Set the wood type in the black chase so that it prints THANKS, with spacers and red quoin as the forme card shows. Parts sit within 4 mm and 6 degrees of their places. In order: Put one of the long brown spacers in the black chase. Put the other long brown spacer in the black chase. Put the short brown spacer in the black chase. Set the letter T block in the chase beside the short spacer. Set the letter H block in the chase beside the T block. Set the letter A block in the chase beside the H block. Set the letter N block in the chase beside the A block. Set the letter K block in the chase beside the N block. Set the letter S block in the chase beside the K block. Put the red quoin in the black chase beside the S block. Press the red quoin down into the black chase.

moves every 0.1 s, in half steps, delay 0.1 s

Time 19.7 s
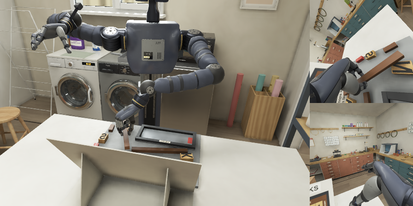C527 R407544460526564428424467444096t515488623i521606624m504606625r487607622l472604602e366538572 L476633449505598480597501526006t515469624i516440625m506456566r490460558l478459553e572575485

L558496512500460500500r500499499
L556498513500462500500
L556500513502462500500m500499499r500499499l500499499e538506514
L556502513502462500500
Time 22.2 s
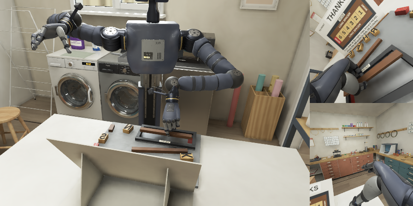C527 R407544460526564428424467444096t515488623i521606624m504606625r487607622l472604602e366538572 L524638460512599499521498598007t516469624i516440625m506455563r489457556l478458551e602587502

L502518500
L504514499501500504500
L506506499
L508502498
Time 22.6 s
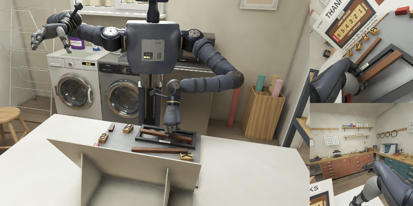C527 R407544460526564428424467444096t515488623i521606624m504606625r487607622l472604602e366538572 L524642459508600500521498598007t516469624i516440625m506455563r489457556l478458551e604588504

L506500499
L506500499
L504502499499500496500e499494496
L502506500499500494500e492496493
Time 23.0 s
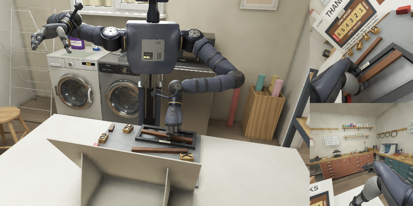C527 R407544460526564428424467444096t515488623i521606624m504606625r487607622l472604602e366538572 L525642459508600500521498598007t516469624i516440625m506455563r489457556l478458551e605588505

L500506500498500492500e490500492
L500506502498500492500e488502492
L500502500
L500500500
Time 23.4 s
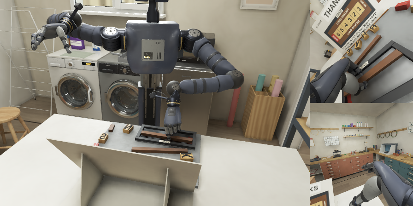C527 R407545460526564428424467444096t515488623i521606624m504606625r487607622l472604602e366538572 L525643459513599499521498598007t517469624i517440625m506455563r489457556l478458551e603588503

hold
hold
L500500502496500501500t501492498i501508498
L500498502490500502500t500501500i500501500
L503498503480500504500t500501500i500499500
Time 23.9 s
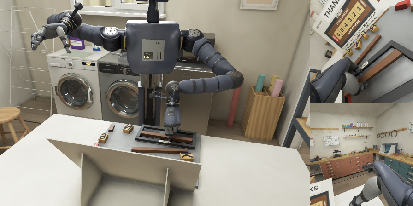C527 R407544460526564428424467444096t515488623i521606624m504606625r487607622l472604602e366538572 L525643459513599498521499598007t516469624i517439625m506455563r489457556l478458551e603588504

L503496505471498506500t500502500i500498500
L501494506467500507500t500503500i500496500
L500494500467500507500t500505500i500493500m500500502r500501502l500501501
L498496490473500508500t499503500i499494500m500501506r500502506l501502505
